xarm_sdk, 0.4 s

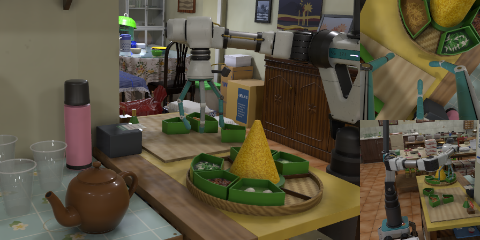R 570 -143 106, 2 9 -100, 100 1 2, 91, tips 0 -85 199, 31 18 200, -31 18 199. Base. Camera 1340 880 463, -54 -80 -25, -83 56 3
arm.set_servo_cartesian([569.6, -143.2, 106.1, 178.7, -5.0, 90.5])
arm.set_gripper_position(443)
arm.move_thumb(0.0, -84.6, 199.3)
arm.move_index(30.7, 17.6, 199.8)
arm.move_middle(-30.8, 18.2, 199.2)
base.move(0.0, 0.0, 0.0)

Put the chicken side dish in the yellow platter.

arm.set_servo_cartesian([495.4, -263.5, 105.6, 179.7, -2.6, 88.7])
arm.set_gripper_position(444)
arm.move_thumb(0.0, -84.8, 199.3)
arm.move_index(30.5, 17.4, 199.8)
arm.move_middle(-31.0, 18.2, 199.2)
